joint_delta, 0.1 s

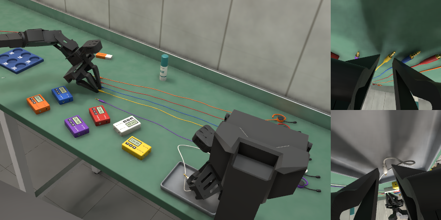R joints -3 5 136 63 46 -123, 376 -353 19, 21 63 -74, -95 31 0, 20. L joints 29 58 41 36 59 -64, 594 63 17, 11 -63 -76, 98 18 0, 20. Camera -169 -465 659, 74 27 -62, 41 -91 8

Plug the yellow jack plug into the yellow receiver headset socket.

R500500500500500500501 L500504494498501502500
